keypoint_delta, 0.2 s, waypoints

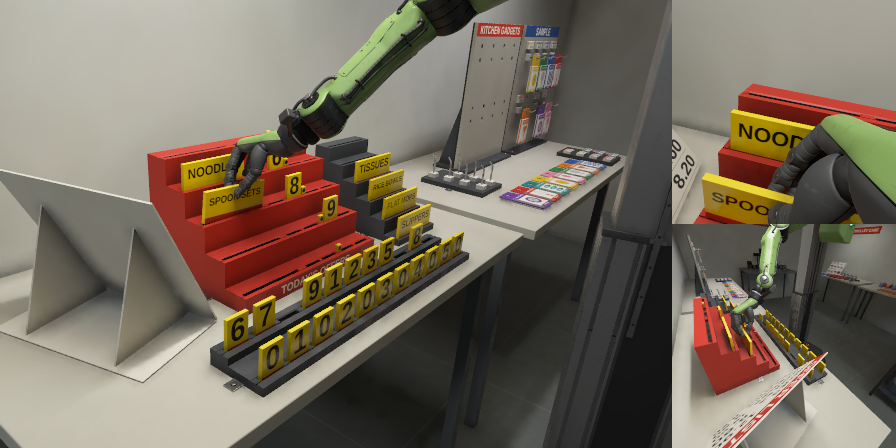R -170 334 1006, -39 89 -26, -73 -12 67, 3, tips 15 37 124, 24 54 126, 6 55 125, -10 44 55. Base. Camera 526, 2 36 93, 100 -7 0

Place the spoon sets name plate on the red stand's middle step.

R501504502496500502502501496t502514495i498492497m500493497r500500500 B500500500
